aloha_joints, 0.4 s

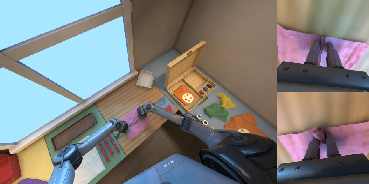R joints 10 17 -44 75 -46 -63 -20, 340 -114 13, 0 0 -100, -96 -26 0, 21. L joints 38 19 -96 77 -51 -41 62, 290 70 13, 0 1 -100, 96 27 0, 23. Torso joints 636. Base. Head -25 67. Camera 214 -24 965, 36 -17 -92, -42 -91 0
[0.665, 0.331, -1.677, 1.347, -0.895, -0.716, 1.079, 0.24, 0.172, 0.302, -0.762, 1.305, -0.797, -1.092, -0.352, 0.22, 0.636, 0.000, 0.000, 0.000, -0.429, 1.162]

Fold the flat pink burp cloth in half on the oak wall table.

[0.663, 0.332, -1.681, 1.342, -0.885, -0.714, 1.072, 0.19, 0.171, 0.304, -0.766, 1.302, -0.792, -1.087, -0.354, 0.19, 0.635, 0.000, 0.000, 0.000, -0.429, 1.162]
